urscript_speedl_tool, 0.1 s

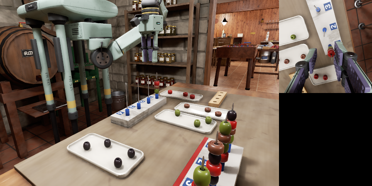R 42 65 690, 0 100 0, -60 0 80, 31. Base. Camera 291, -1 29 96, 100 3 0

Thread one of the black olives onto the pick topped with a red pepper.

speedl(in_tool([0.213, -0.085, 0.042, 0.00, 0.00, 0.00]), a=5)
rq_move(196)
set_base([0.000, 0.000, 0.00])
